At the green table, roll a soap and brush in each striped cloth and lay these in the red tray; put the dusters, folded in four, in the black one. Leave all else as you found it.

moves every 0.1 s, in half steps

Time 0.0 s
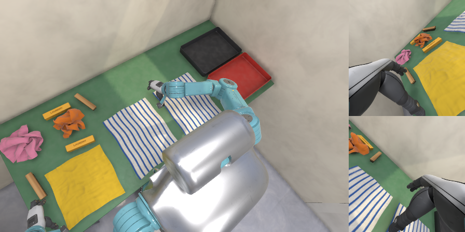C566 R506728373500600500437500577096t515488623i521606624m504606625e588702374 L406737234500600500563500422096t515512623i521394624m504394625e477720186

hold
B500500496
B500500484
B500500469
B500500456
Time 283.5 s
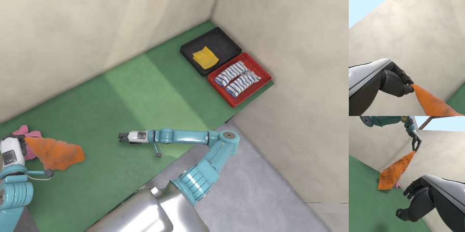C566 R472751317445583504417444505040t515519624i521574625m504574625e590711311 L386692298469575558535566433000t514461625i522450626m504454625e382710197

R522496524501496497500 L445470482506496503500
R522496524501496497500 L450472484506494503500
R520494525 L458476486505494502500
R515496519500498496500 L479486491
R512498514e493454520 L502498495
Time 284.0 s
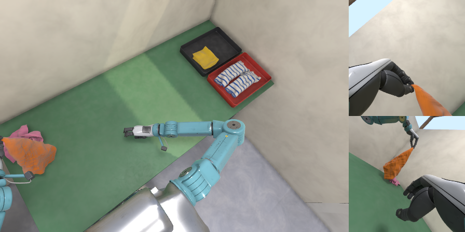C566 R478749324447585502415447503040t515519624i521574625m504574625e590696318 L373684294465572560537570438000t514461625i522450626m504454625e380707191

R510498515e493458520 L512504498498500501500
R510498515e491464514 L513504500e499500503
R509498513499498498500e494470510 L515504499497500499500e498498505
R512498514500496496500e496472509 L525508500496500497500e500502509
R514498517499496494500e497474506 L534512500496500497500
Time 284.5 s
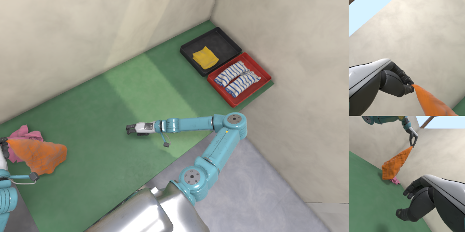C566 R481749328448586502415448502040t515519624i521574625m504574625e589687321 L376685293465573559537569437000t514461625i522450626m504454625e380707192

R516498521e500476504 L541512501496500497500
R520498524500498496500e501480502 L548520501494500497500
R521496527501496493500e503482501 L556524502493502495500
R520498528501496493500e504486498 L556528499490504494500
R518498525499498494500e505494497 L555534500488506495500
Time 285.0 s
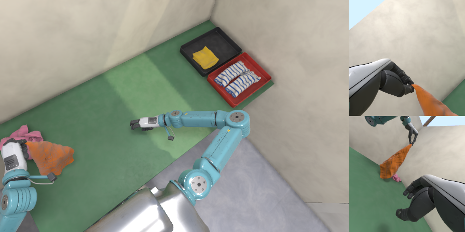C566 R486748334452588500412452499040t515519624i521574625m504574625e589681321 L389690293468577555539564434000t514461625i522450626m504454625e382709198

R517496523 L553538501487508493500
R515496524500500496500 L551540502486510491500
R514496522500500496500 L550540500485510492500
R514496522500500496500 L550542500486510494500
R513498520500500496500 L550542500486512494500
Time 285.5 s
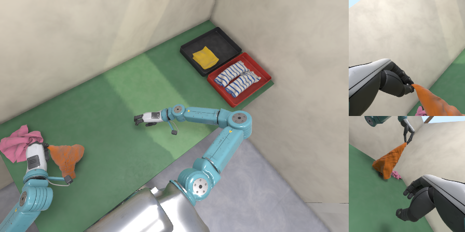C566 R491747341456590499410456499040t515519624i521574625m504574625e591681320 L404702293477585547536552422000t514461625i522450626m504454625e385713203

R512498518 L550542500485512492500
R509500518 L548542501485512492500
R506500515 L547546502486512494500
R505500513 L547548502484512495500
R504500512 L547546502483512493500
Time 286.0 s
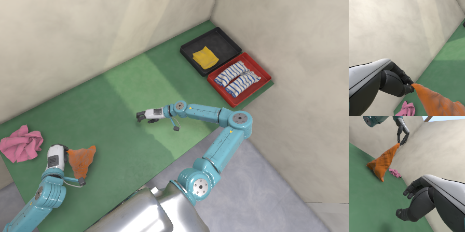C566 R493747345458591499409458499040t515519624i521574625m504574625e591680320 L418715293487592536529538412000t514461625i522450626m504454625e389717207

R505500513e502506499 L547544502483512493500e511508517
R506500511 L544546501484512495500
R505500509 L544546501485512497500
R502498508 L546548500484512495500
R501500506 L547550502485512497500
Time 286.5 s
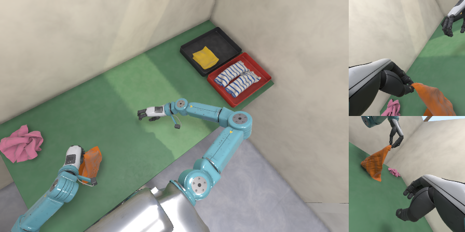C566 R494747348458591499409458499040t515519624i521574625m504574625e591681320 L430727293495597522520523405000t514461625i522450626m504454625e393720212

L545548503485512497500
L545548503485512497500
L544548501485512497500
L538542500487510498500
L530532502492508498500
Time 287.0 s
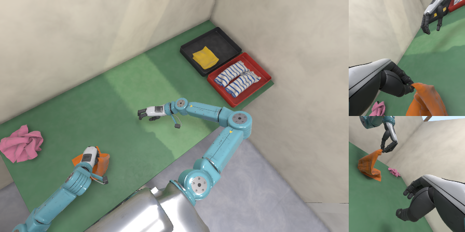C566 R494747348458591499409458499040t515519624i521574625m504574625e591681320 L441739293498599510511510401000t514461625i522450626m504454625e399724216

L519520501495506498500
hold
L500500500500500500500
hold
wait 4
R497500504501500497500 L511508503498504501500
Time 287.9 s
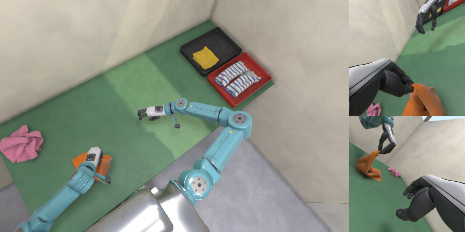C566 R494747348458591499409458499040t515519624i521574625m504574625e591681320 L444743293499600507508507401000t514460625i522450626m504454625e400725217

R493500508 L524516507497508499500
R489500513500500496500e488502507 L535522511497512499500
R486500517499500494500e487504509 L543528513496514500500
R483500516499500494500e483500514 L546530514496514500500
R484498517500500496500 L546530514496514500500
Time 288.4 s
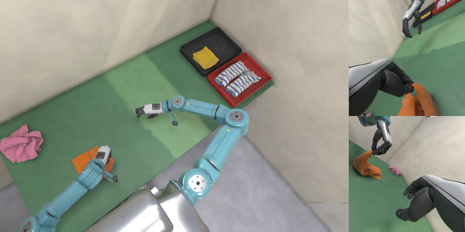C566 R491747351462592499408462499040t515519624i521574625m504574625e587681323 L454749296500600504498504400000t514460625i522450626m504454625e405727221

R484498517502500495500 L546530514496516500500
R486500517502500495500 L546530514497516499500
R483500516500500496500 L547530511497516499500e522502520
R483500516500500496500 L547530511496514500500
R481502515501500493500 L544530510496512500500
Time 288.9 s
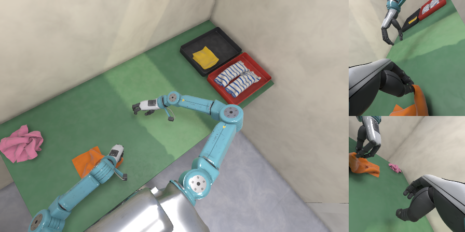C566 R487747356466594499406466498040t515519624i521574625m504574625e582680326 L466757299500600500484499401000t514460624i522450626m504454625e411728227

R480502513501500493500 L546532509496512500500
R478502514502500495500 L545532508496512502500
R478502514500500496500 L545532508496512502500
R479504516499502494500 L545532508496512500500
R478504514501502493500 L547534507496512500500e524492523
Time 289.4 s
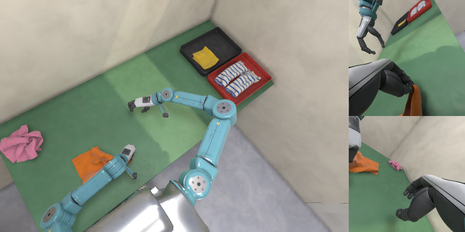C566 R482747359471596499404471498040t515519624i521574625m504574625e574678331 L477765301498600496474495404000t514460624i522450626m504454625e420730231

R477502512502500495500 L547534507496512500500e518480529
R479504511502500495500 L544532510496512500500e519478531
R478506510501500493500 L544532510496512502500e523480531
R476504511501500493500 L543532509496512502500e529488525
R480502509500500496500 L536528508496510502500
